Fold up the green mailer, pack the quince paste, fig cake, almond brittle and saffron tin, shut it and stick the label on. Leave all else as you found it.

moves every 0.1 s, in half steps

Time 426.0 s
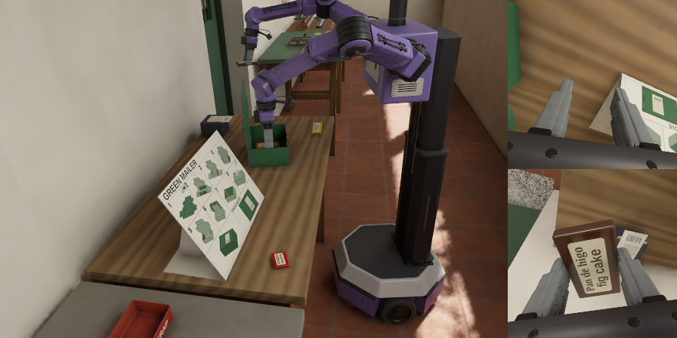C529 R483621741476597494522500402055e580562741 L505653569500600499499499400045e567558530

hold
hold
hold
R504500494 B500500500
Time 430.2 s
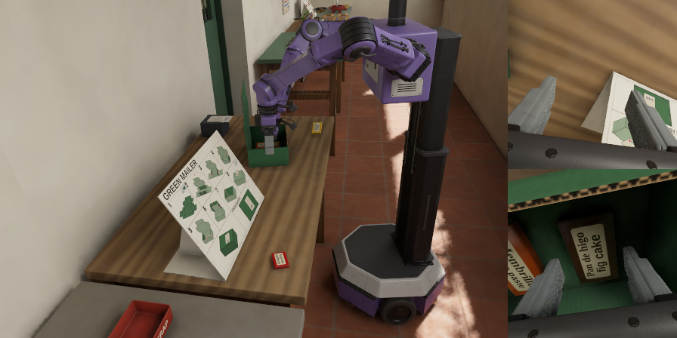C529 R501688629476597500499500400068e553579674 L505655561496600499500499400082e570558527

R510368508502484498500e514408552 L508544360499494518500
R527384523504472496500e518414563 L510546358499492520500
R543408545504462494500 L508546360499492520500
R562444566506454492500 L508546362499492520500e568544426
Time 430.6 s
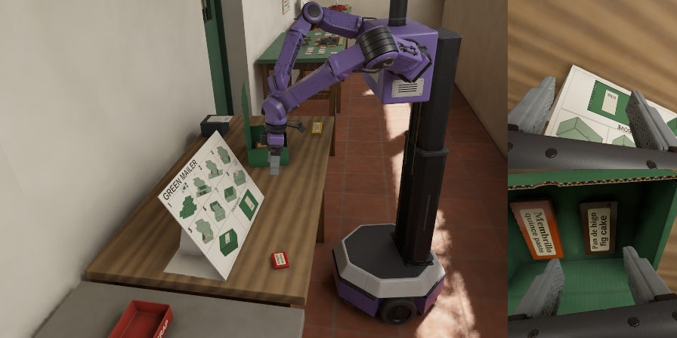C529 R505670633478597498514502401068e556564684 L506663537486599499504499400082e579563514

R572476578506450492500 L508546362499494518500e566550432
R579504586506450492500 L508546360499494518500e566554438
R581520588506450492500 L507546356499494520500e564556446
R583526587508450490500 L508546358499492520500e561556454
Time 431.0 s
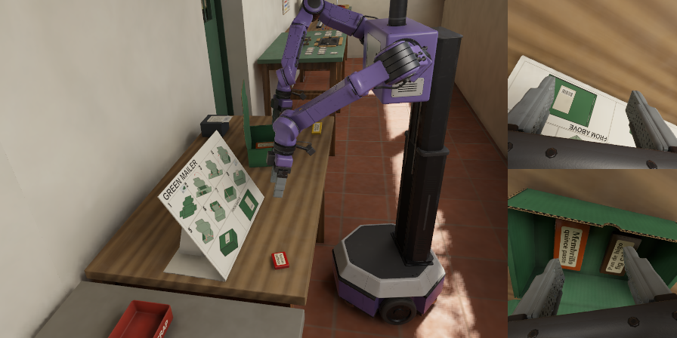C529 R517670646482598496541504409068e559558698 L508670515476597498508500400082e590571504

R583528587508450490500 L508546358499492520500e559558460
R583530587508450490500 L508544358497492520500
R583530587506450492500 L508546358497492520500
R583530587506450492500e529508581 L507544356497492520500
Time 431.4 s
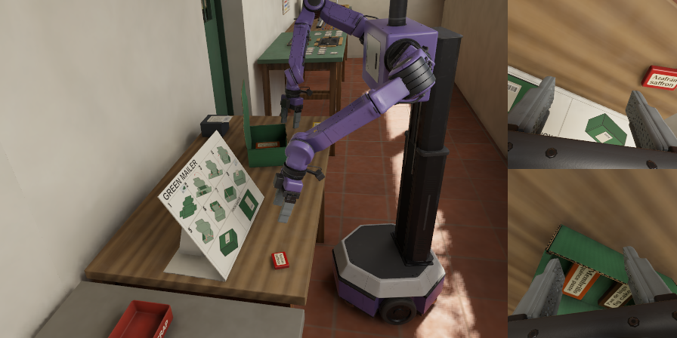C529 R530674661488599496565505424068e562557711 L509677492466594496512500401082e599580498

R583530587506450492500e533510581 L507544356499492518500
R583530589506450492500e537512579 L507544356499494516500
R583530589506450492500e538512573 L508542364498494514500
R581530588508450492500e540512569 L505530400
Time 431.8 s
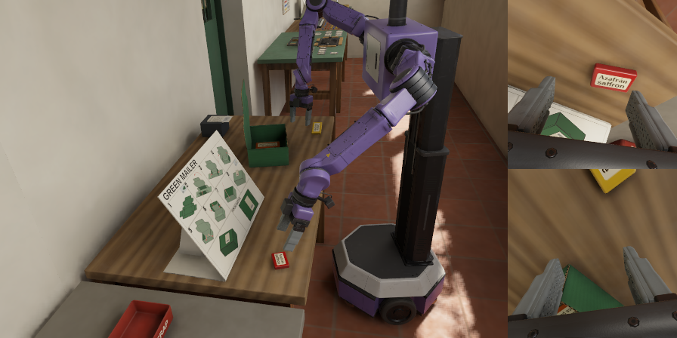C529 R543679675493600496583504445068e567559725 L511685470458591494515500401082e600587497

R581530588508450492500
R581530588508450492500
R581528590506452492500
R583530593506458492500 L498498500
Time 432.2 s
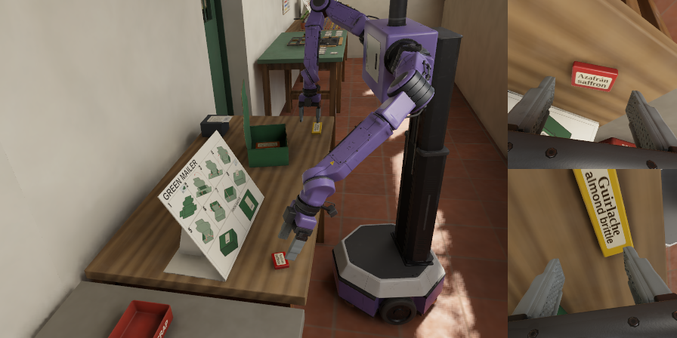C529 R555684690498600498595502470068e574561735 L512686465457590493516500401082e599589498

R581528590506468494500e558512558
R562522564504480496500e545510545
R535512535
hold
